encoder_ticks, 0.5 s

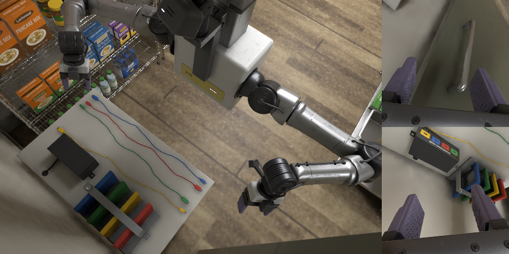R joints 69 77 -50 132 -92 88 7, 414 -337 380, 35 15 -93, -68 72 -15, 66. L joints 34 95 -16 136 87 -86 -98, 366 417 400, 38 7 -92, -58 79 -18, 74. Torso joints 452. Base. Camera 629 298 1267, -37 -21 -91, -63 78 7
2828,2929,1475,3544,998,3046,2129,66,2437,3129,1864,3591,3039,1067,934,74,452,0,0,2048

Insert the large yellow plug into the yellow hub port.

2716,2922,1386,3444,876,2966,1807,30,2518,2866,1728,3557,2845,858,1557,26,452,0,0,2048
